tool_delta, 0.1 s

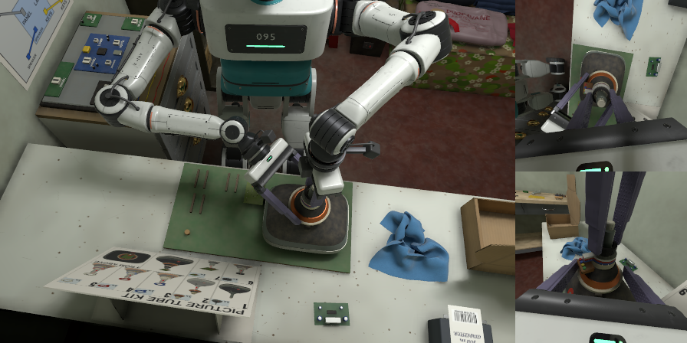R 117 854 334, 71 43 -56, -62 0 -78, 106. L 120 783 332, 0 100 0, 16 0 -99, 41. Base. Camera 1017, -1 90 44, 100 1 0

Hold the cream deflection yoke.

R500500500500501499490 L500500501500500547490 B500500500
